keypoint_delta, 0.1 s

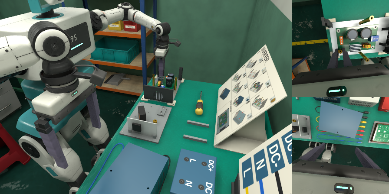R -175 372 345, 0 100 0, -37 0 -93, 128. L 77 542 1005, -1 100 0, -28 0 -96, 17. Base. Camera 579, -1 57 82, 100 3 0

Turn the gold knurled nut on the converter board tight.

R500500500 L500500500494500512506500488
